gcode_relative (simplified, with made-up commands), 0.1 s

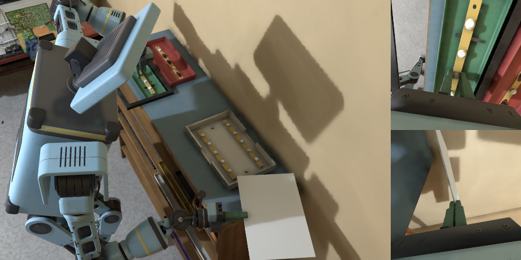R 552 -269 70, 100 -9 3, -3 1 100, 2. L 266 545 18, 1 0 -100, 94 34 1, 17. Camera 248 -1037 1364, 11 67 -74, 99 -15 2

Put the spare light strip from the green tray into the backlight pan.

T1 G91 G1 X0.0 Y0.0 Z0.0 A0.0 B0.0 C0.0 S0.1
T2 G91 G1 X0.2 Y-1.0 Z9.0 A0.0 B0.0 C0.0 S0.0
